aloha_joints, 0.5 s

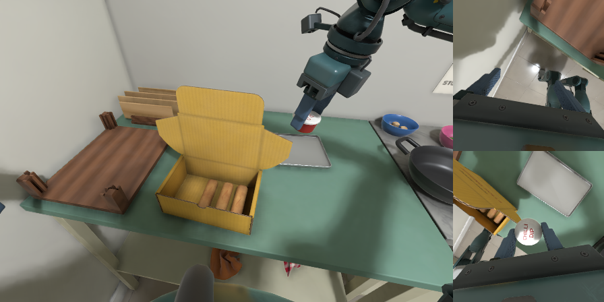R joints 117 55 -92 112 -74 92 -153, 426 -208 230, 19 11 -98, 53 -85 1, 51. L joints 127 87 -114 113 96 -101 26, 355 426 133, 0 0 -100, 0 -100 0, 110. Torso joints 316. Base. Head -7 41. Camera 113 -11 432, 75 -9 -66, -12 -99 0
[2.210, 1.522, -1.997, 1.973, 1.682, -1.755, 0.455, 1.00, 2.043, 0.961, -1.600, 1.959, -1.288, 1.600, -2.676, 0.46, 0.316, 0.000, 0.000, 0.000, -0.123, 0.714]

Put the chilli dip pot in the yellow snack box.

[2.210, 1.522, -1.996, 1.973, 1.683, -1.756, 0.455, 1.00, 2.065, 0.769, -1.557, 2.143, -1.217, 1.506, -2.462, 0.45, 0.315, 0.000, 0.000, 0.000, -0.121, 0.715]
